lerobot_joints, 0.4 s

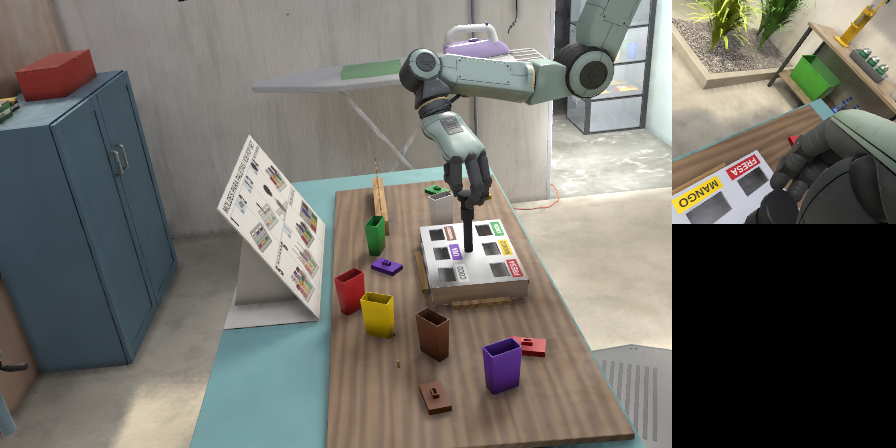R joints -31 17 88 39 -110 -92, 400 331 185, 0 1 -100, -72 70 1, 40, tips 19 26 149, 31 86 150, 8 86 150, -14 48 80. Torso joints 827. Base. Camera 102 1487 724, 41 -80 -44, -91 -40 -12
{"j1.pos": -31.3, "j2.pos": 16.9, "j3.pos": 88.0, "j4.pos": 38.9, "j5.pos": -110.5, "j6.pos": -92.4, "grip.pos": 35, "thumb_x.pos": 19.5, "thumb_y.pos": 26.4, "thumb_z.pos": 148.6, "index_x.pos": 31.2, "index_y.pos": 85.8, "index_z.pos": 150.2, "middle_x.pos": 8.5, "middle_y.pos": 86.0, "middle_z.pos": 150.0, "ring_x.pos": -13.6, "ring_y.pos": 48.4, "ring_z.pos": 79.8, "t1.pos": 826.8, "forward.pos": 0.0, "left.pos": 0.0, "turn_left.pos": 0.0}

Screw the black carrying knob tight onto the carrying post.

{"j1.pos": -31.5, "j2.pos": 16.9, "j3.pos": 88.0, "j4.pos": 38.6, "j5.pos": -110.6, "j6.pos": -91.9, "grip.pos": 28, "thumb_x.pos": 19.5, "thumb_y.pos": 30.9, "thumb_z.pos": 148.6, "index_x.pos": 31.2, "index_y.pos": 80.2, "index_z.pos": 150.2, "middle_x.pos": 8.5, "middle_y.pos": 81.4, "middle_z.pos": 150.0, "ring_x.pos": -13.6, "ring_y.pos": 48.2, "ring_z.pos": 79.4, "t1.pos": 826.8, "forward.pos": 0.0, "left.pos": 0.0, "turn_left.pos": 0.0}
